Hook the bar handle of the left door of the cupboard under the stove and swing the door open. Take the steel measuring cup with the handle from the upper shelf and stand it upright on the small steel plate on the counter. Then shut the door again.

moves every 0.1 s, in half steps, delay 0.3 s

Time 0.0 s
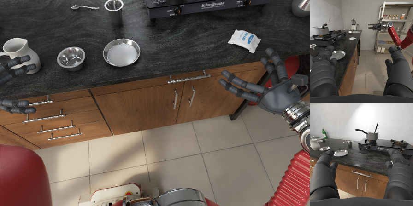C561 R561610341452507588588496548126t518426647i518574647m482574647r482426647e570666238 L412615332596507527527501404126t518574647i518426647m482426647r482574647e358674264

R501498498 L501498498
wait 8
R497498501
R494504506494502499500t500504500i500496500m500496500r500504500
R492514514488504497500t500507500i500493500m500493500r500507500
R485528524480506495500t500510500i500491500m500491500r500509500
R479542534473508490500t500510500i500490500m500490500r500510500
R473556544469510490500t500508500i500490500m500490500r500510500
R467570550467512489500t500506500i500489500m500489500r500511500
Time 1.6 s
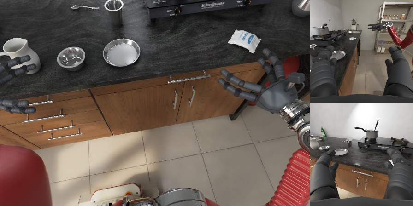C561 R560612343453511588588497547123t518430647i518569647m482569647r482431647e571664237 L412615332596507527527501404126t518574647i518426647m482426647r482574647e358674264

R465584549469514490500t500505500i500489500m500489500r500511500
R466590547473514490500t500506500i500489500m500489500r500511500
R468594541479514492500t500507500i500489498m500489498r500511498
R468600537486514492500t500508500i500489493m500489493r500511493
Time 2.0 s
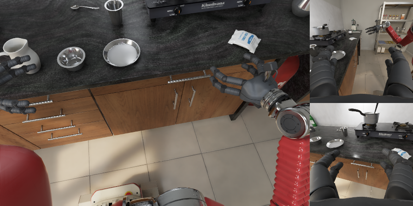C561 R554624352461533586591501541099t518442647i518557647m482557647r482443647e578657239 L412615332596507527527501404126t518574647i518426647m482426647r482574647e358674264

R471600529494510494500t500508500i500489489m500489489r500511489
R471606524498508496500t500508496i500490486m500490486r500510486
R473608517501506498500t500509492i500491490m500491490r500509490
R477610511504504498500t500509490i500497495m500497495r500503495
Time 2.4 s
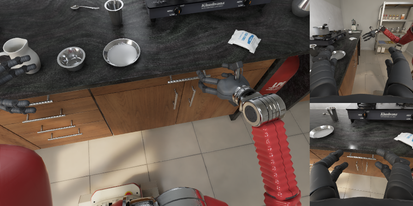C561 R548645361472548583595500532076t518450647i518542644m482542644r482458644e580655242 L412615332596507527527501404126t518574647i518426647m482426647r482574647e358674264

R479608508506502499500t500509488i500498499m500498499r500502499e454540472
R478608505509500501500t500509491e457532471
R480610502511498502500t500507500i500492498m500492498r500508498
R480610497511496502500t500495506i500499500m500499500r500501500
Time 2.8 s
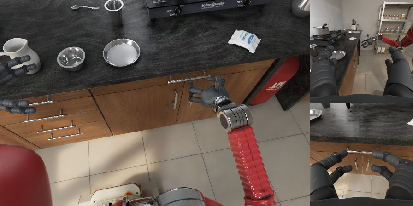C561 R542668365477549584596498528052t518462639i518530631m482530631r482470631e572664239 L412615332596507527527501404126t518574647i518426647m482426647r482574647e358674264

R480612497510494504500t500497500
R478610498510492504500t500501495
R478610498508492502500t500504496i500496498m500496498r500504498
R476608497508494502500t500508498i500488495m500488495r500512495
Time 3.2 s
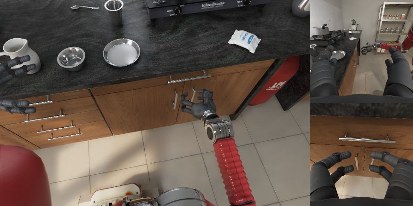C561 R538691366475543587596497529041t518469636i518526630m482526630r482474630e564670234 L412615332596507527527501404126t518574647i518426647m482426647r482574647e358674264

R477602495507496504500t500501499i500501500m500501500r500499500
R479590496504496505500t500500499
R485568498501496503500
R489546498499496502500t500499500
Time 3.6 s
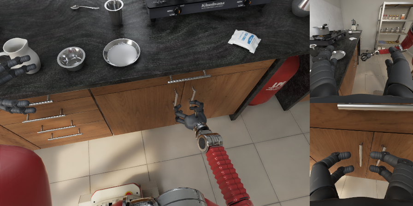C561 R532715366470536588594497534036t518471632i518524629m482524629r482476629e567668238 L412615332596507527527501404126t518574647i518426647m482426647r482574647e358674264

R494522499499498502500
hold
hold
hold
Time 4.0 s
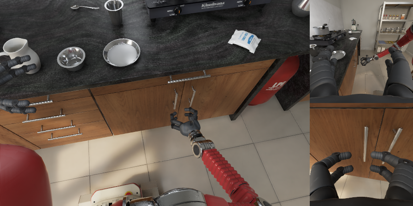C561 R529730366466534588593499536041t518471631i518528630m482528630r482472630e573664250 L412615332596507527527501404126t518574647i518426647m482426647r482574647e358674264

hold
hold
R499494497
hold
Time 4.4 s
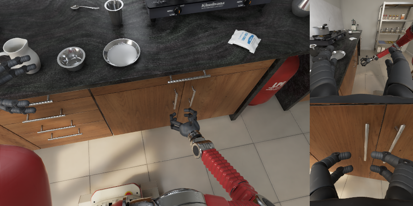C561 R528731366466534588593500536041t518471631i518528630m482528630r482472630e573664251 L412615332596507527527501404126t518574647i518426647m482426647r482574647e358674264

hold
hold
R500502512503500502500
R499508528507500504500
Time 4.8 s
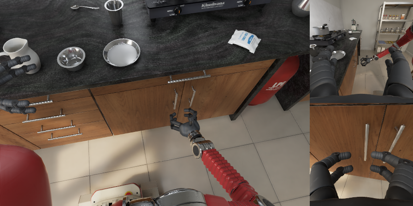C561 R528731365466534588593500536041t518471631i518528630m482528630r482472630e573664251 L412615332596507527527501404126t518574647i518426647m482426647r482574647e358674264

R499514544511500505500
R497518555515502507500
R497520559515502507500
R494520560516500505500
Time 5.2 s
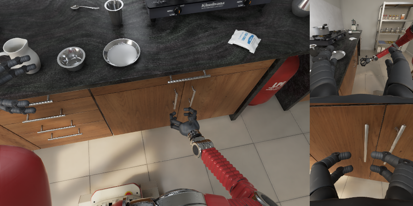C561 R528732368466532588593500536042t518471631i518528630m482528630r482472630e573664255 L412615332596507527527501404126t518574647i518426647m482426647r482574647e358674264

R488516561
R480512558
R479508550 L498496499
R479506539
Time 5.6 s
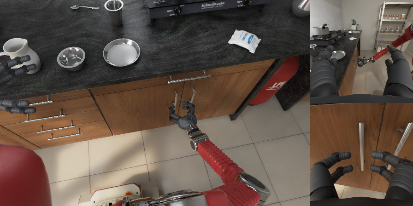C561 R527736380465520591593500536042t518471631i518528630m482528630r482472630e566667269 L412615332596507527527501404126t518574647i518426647m482426647r482574647e358674264

R476504523
R472500511 L501498498
R469500500
R467500496
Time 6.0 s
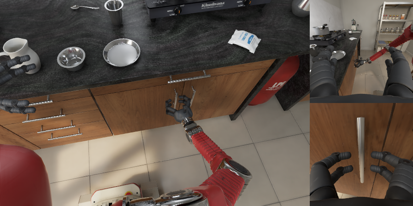C561 R523739391465519592593500536042t518471631i518528630m482528630r482472630e557670279 L412615332596507527527501404126t518574647i518426647m482426647r482574647e358673264

R471500494
R477498491
R488496481
R497496467498496499500
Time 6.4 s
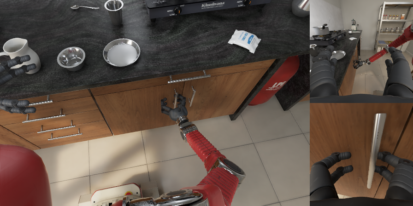C561 R517739392465519592593500536042t518471631i518528630m482528630r482472630e554672280 L412615332596507527527501404126t518574647i518426647m482426647r482574647e358673264

R499498445496494500500
R498500426494492499500
R497502406492492498500
R493502397490492496500m500495497
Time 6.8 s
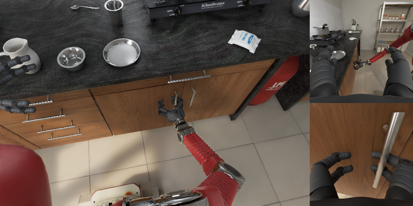C561 R514739388464520591593500537042t518471631i518528630m482530631r482472630e555673276 L412615332596507527527501404126t518574647i518426647m482426647r482574647e358674264

R486502397490492496500m500494497
R484500401491490495500m500495498
R479500405491490495500m500499500
R478500409491490495500m500501501
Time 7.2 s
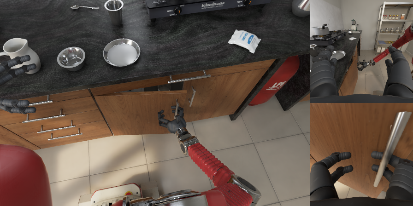C561 R513740371459525587590500543042t518471631i518529630m482531631r482472630e563671264 L412615332596507527526501404126t518574647i518426647m482426647r482574647e358674264

R474500413492490498500
R473500422492490498500
R477500441495494497500
R484498462497496498500
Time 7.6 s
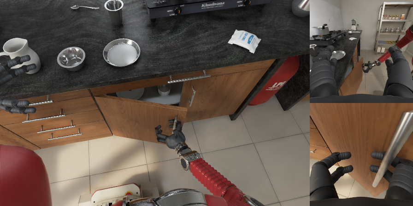C561 R509741351454533583587500548042t518471631i518529630m482528630r482472630e569668249 L412615332596507527526501404126t518574647i518426647m482426647r482574647e358674264

R491496480
R497496493500498500500
hold
hold
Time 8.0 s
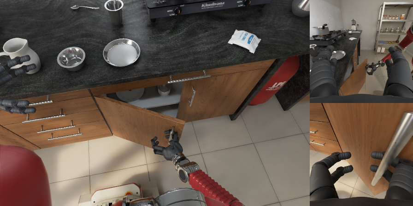C561 R504741338451537579585500553042t518471631i518528630m482528630r482472630e570667240 L412615332596507527527501404126t518574647i518426647m482426647r482574647e358674264

R497498486498498499500t500499499i500502500m500502500r500498500
R491500469495496497500t500495502i500505503m500506503r500494503
R482498449493492493500t500492507i500509507m500509507r500491507
R476498436491492492500t500491511i500507510m500512512r500493510
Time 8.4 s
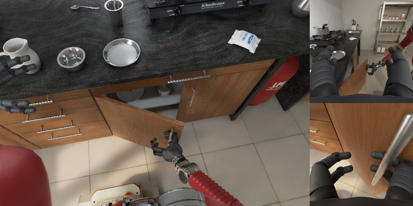C561 R504741338450538578585500553042t518471631i518528630m482528630r482472630e570666240 L412615332596507527527501404126t518574647i518426647m482426647r482574647e358674264

R469496425488490493500t500491513i500510513m500508513r500490513
R466494422490492494500t500491509i500509509m500509510r500491509
R460494424491492495500t500490504i500512505m500511505r500488505
R459494425491492495500t500490501i500511502m500514502r500489502
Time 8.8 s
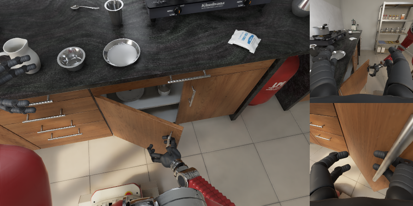C561 R501742328449543574582500557058t518463638i518537637m482539638r482463637e570665233 L412615332596507527527501404126t518574647i518426647m482426647r482574647e358673264

R457492429493494493500t500489500i500512501m500511500r500488501
R457492436494496494500t500491500i500509500m500506499r500492500
R464494452497496498500
R474496465497496498500
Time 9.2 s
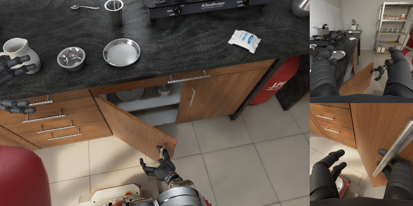C561 R493741312446551567578500562084t518450647i518550647m482553648r482449647e564664217 L412615332596507527527501404126t518574647i518426647m482426647r482574647e358674264

R487496483
hold
hold
hold
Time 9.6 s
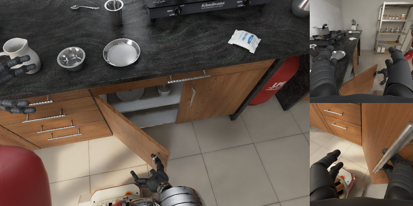C561 R486740301446555564576500564101t518442647i518559647m482559647r482442647e556664206 L412615332596507527527501404126t518574647i518426647m482426647r482574647e358674264

hold
R507494485
R516490470498502499500
R527488456497502498500
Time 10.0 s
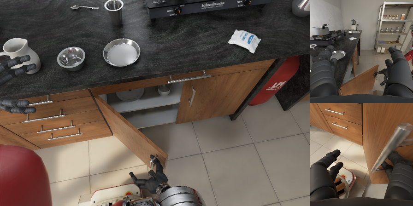C561 R485740300446555564576500565102t518441647i518559647m482559647r482442647e555664205 L412615332596507527527501404126t518574647i518426647m482426647r482574647e358674264

R537484448497502498500
R554484439499504497500
R569486441503508499500
R588488472503506502500
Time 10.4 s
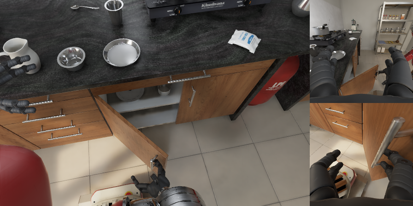C561 R488739295447557563577500564102t518441647i518559647m482559647r482442647e557659201 L412615332596507527527501404126t518574647i518426647m482426647r482574647e358674264

R601490508503502502500
R604490541
R595490559500498500500
R586490574497496501500
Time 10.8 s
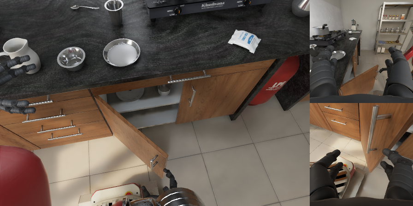C561 R502736285450557566579500561102t518441647i518559647m482559647r482442647e570646201 L412615331596507527527501404126t518574647i518426647m482426647r482574647e358674264

R578490583494494499500
R563488593490496496500
R547484599489498495500
R527482606485502493500
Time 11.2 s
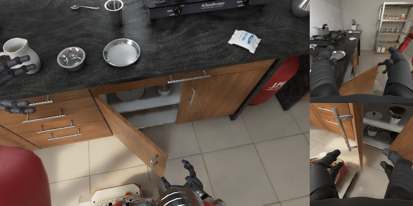C561 R522735296448556565578500562102t518441647i518559647m482559647r482442647e588636223 L412615332596507527527501404126t518574647i518426647m482426647r482574647e358674264

R511478612481506493500
R497474611478510494500
R491470610475512494500e489534538
R487468605472516497500e481546542
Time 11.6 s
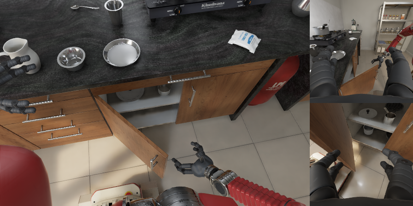C561 R533732317449563559577503563102t518441647i518559647m482559647r482442647e594630244 L412615332596507527527501404126t518574647i518426647m482426647r482574647e358674264

R487468602469522497500e473554547
R484470591470526496500
R477474582475528491500
R470484571482530487500
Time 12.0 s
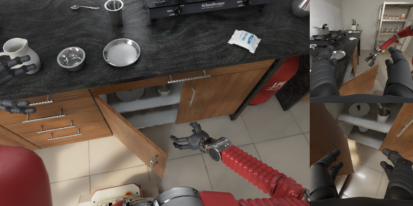C561 R531727340456574550583511555102t518441647i518559647m482559647r482442647e592636253 L412615332596507527527501404126t518574647i518426647m482426647r482574647e358674264

R464488567492534483500
R460500558502534482500
R457508551510532483500
R456516548521528485500
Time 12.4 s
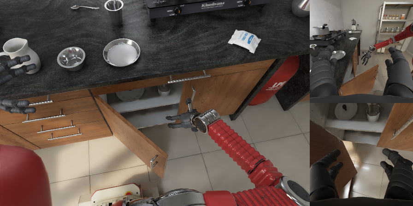C561 R527723358470585543592515535102t518441647i518559647m482559647r482442647e583650263 L412615332596507527527501404126t518574647i518426647m482426647r482574647e358673264

R459522548531522488500
R465526546537512493500e435554488
R471528548539504498500
R475526548537494501500
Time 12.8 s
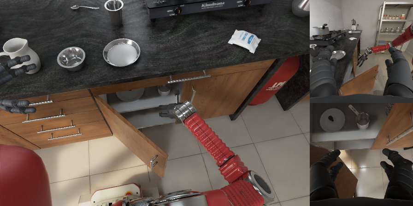C561 R519725370490584553599503513102t518441647i518559647m482559647r482442647e567667268 L412615332596507527527501404126t518574647i518426647m482426647r482574647e358673264

R482522545532490505500
R489516538526490507500
R493512524518492504500
R498506511
